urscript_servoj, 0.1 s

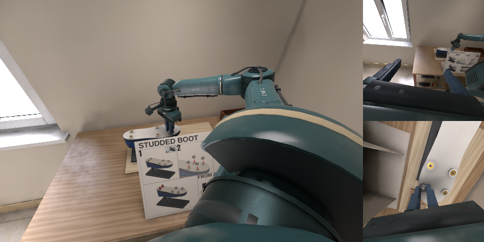R joints 81 77 -94 94 -93 77 -59, 426 -454 179, 1 0 -100, 98 -22 1, 15. L joints 5 77 68 124 -52 91 -2, 266 311 600, 64 -62 -45, -74 -66 -13, 110. Torso joints 492. Base. Head -54 38. Camera 80 -70 633, 46 -64 -62, -81 -59 0
servoj([1.4171, 1.3388, -1.6399, 1.6444, -1.6231, 1.3453, -1.0383]) # right
rq_move(219) # right
servoj([0.0911, 1.3488, 1.1916, 2.1686, -0.9090, 1.5937, -0.0311]) # left
rq_move(0) # left
set_torso([0.492])
set_base([0.000, 0.000, 0.0000])
set_head([-0.9432, 0.6627])

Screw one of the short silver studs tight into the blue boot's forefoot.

servoj([1.3954, 1.3375, -1.6136, 1.6400, -1.6229, 1.3524, -0.5539]) # right
rq_move(233) # right
set_base([0.000, 0.000, -0.0003])
